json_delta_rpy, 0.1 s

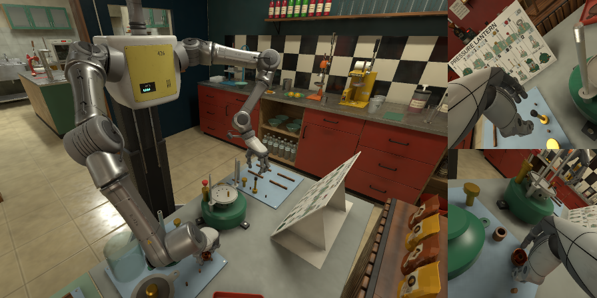R 619 -202 25, 0 0 -100, -24 97 0, 29, tips 13 20 134, 16 82 135, 7 47 80, -11 44 71. L 548 195 148, 0 1 -100, -100 0 0, 45, tips 13 -17 134, 26 -78 136, 6 -78 135, -11 -44 72. Base. Camera 980 -506 700, -59 65 -48, 74 67 0

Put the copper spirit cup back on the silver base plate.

{"left": {"position": {"x": 0.3, "y": 0.6, "z": -2.3}, "grip": 0.39, "thumb": {"thumb_x": -1.4, "thumb_y": 8.4, "thumb_z": -1.0}, "index": {"index_x": 0.0, "index_y": -2.3, "index_z": 0.0}, "middle": {"middle_x": 0.0, "middle_y": -1.6, "middle_z": -0.1}}}
